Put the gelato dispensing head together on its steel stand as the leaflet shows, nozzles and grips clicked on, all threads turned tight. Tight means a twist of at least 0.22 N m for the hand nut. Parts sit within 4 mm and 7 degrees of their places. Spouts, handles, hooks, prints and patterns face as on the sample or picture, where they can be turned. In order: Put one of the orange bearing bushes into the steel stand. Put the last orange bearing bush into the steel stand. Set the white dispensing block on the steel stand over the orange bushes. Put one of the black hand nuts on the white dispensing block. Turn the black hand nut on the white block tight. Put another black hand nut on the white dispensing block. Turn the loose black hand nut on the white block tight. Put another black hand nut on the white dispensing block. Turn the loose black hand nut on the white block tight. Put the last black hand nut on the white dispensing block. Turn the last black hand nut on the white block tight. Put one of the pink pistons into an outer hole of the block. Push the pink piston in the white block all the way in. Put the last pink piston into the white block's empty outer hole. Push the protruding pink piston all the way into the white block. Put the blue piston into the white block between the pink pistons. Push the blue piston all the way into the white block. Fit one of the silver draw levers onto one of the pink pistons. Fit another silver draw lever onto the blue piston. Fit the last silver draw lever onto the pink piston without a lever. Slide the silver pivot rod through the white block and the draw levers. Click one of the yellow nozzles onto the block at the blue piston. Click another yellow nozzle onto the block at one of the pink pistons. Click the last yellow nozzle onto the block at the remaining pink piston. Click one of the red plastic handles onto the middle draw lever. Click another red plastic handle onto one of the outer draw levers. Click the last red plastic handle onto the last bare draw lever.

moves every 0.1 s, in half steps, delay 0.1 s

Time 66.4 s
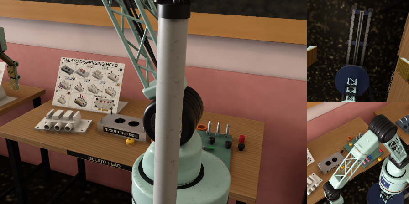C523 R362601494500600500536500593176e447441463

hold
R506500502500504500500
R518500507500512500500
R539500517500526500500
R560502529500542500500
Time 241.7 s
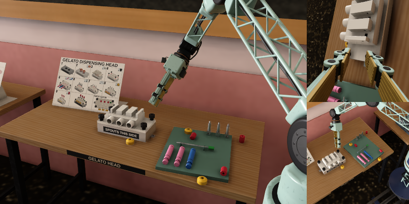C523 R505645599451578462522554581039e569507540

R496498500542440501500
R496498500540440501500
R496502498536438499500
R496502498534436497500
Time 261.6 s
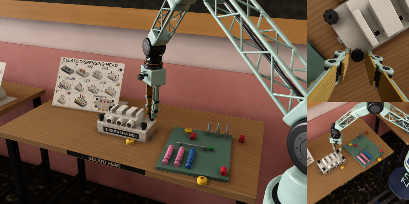C523 R501660598499600500442499582037e542495521

R500500500500454500500
R500500500500486500500
R500500500500522500500
R500500500500552500500
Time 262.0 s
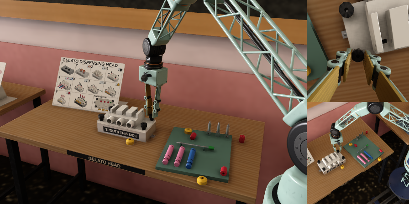C523 R501660598499600500432500573029e542495521

R500500502500572500492
R500500502500580500500
R500500502500582500500
R500500502500582500500
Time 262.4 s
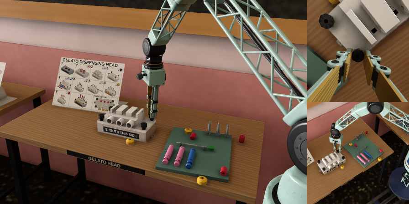C523 R502660598500600500482500598028e542495521

R498500502500582500500
R498500502500584500500
R500500502500584502500
R500500504500580502500
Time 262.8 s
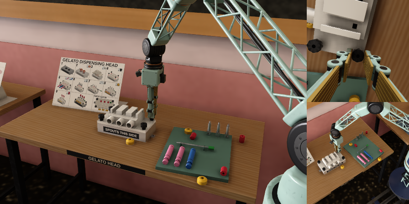C523 R501660597500600501544500590028e542494521

R500500504498574502500
R500500504498554502500
R500500504500526502500
hold
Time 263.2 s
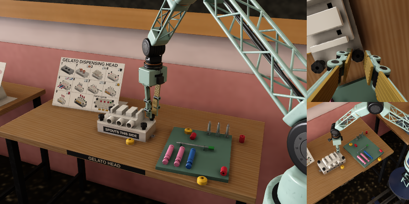C523 R501660597500600501575500566028e541495521

hold
R500500500500500500500
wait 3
R500500502500498500510
R500500504498490500508
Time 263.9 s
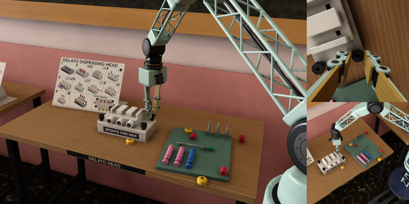C523 R501660597500600501575500566028e541494521

R500500504498466502500
R500500502500442500500
R500498498502428500500
R500500498500422500500
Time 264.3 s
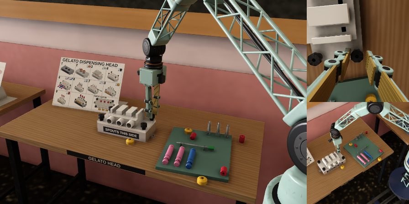C523 R501660598500600500545500589037e542495521

R502500500500420500500
R500500500500420500500
R498500500500420500500
R500500500500420500500
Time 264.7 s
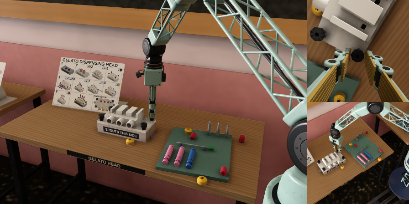C523 R501660598500600500486500599036e542495522

R500502500500420500500
R500498500502424500500
R500500500502428500500
R500500500500448500486
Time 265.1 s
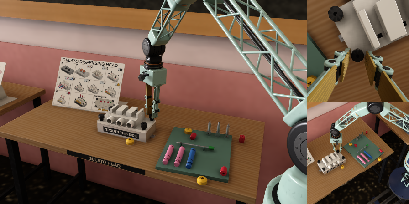C523 R501660598500600500434499575037e542495521

R500498500
R500498500500514500500
R500498500500546500500
R500498500500568500500
